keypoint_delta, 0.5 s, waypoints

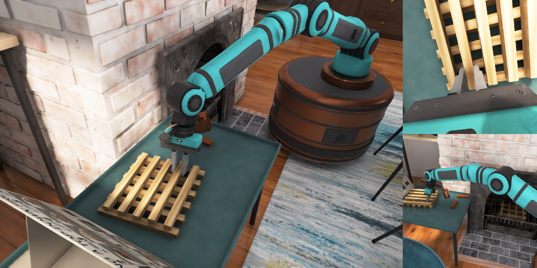R -48 607 620, -8 97 -25, -95 0 30, 19. Base. Camera 1100, 2 60 80, 100 -3 0

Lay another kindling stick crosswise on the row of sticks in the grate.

R513441563512502524527503505 B500500500
